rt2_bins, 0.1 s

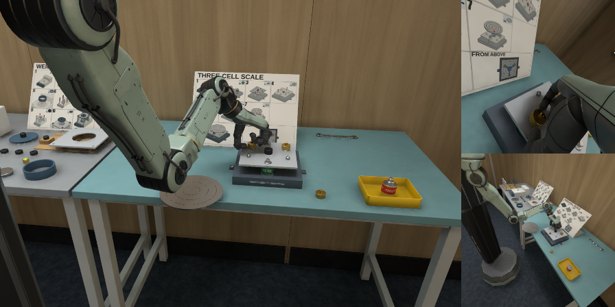R 629 318 919, 6 0 -100, 97 -25 6, 24, tips 22 27 129, 23 86 131, 8 53 87, -13 49 78. Base. Camera 19 -536 1405, 47 77 -44, 86 -52 0

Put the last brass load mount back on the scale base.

0 128 128 134 128 128 128 203 128 128 128 128 128 128 128 128 128 128 128 128 128 128 128
